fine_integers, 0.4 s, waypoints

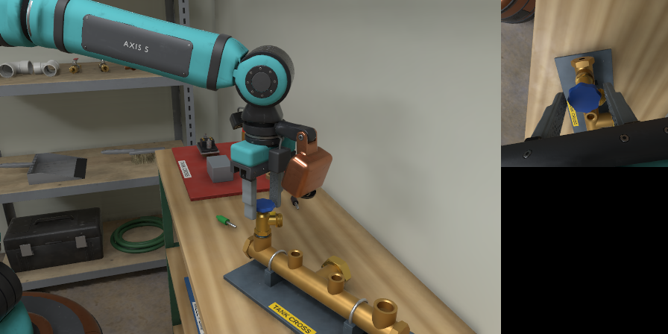R 673 -170 144, -1 0 -100, 77 63 0, 52. Camera 581 -829 494, 10 92 -39, 99 -11 0
67270,-17050,14381,-13427,-28343,24,5206

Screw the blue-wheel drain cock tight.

67274,-17052,14422,1905,-31317,-79,5205
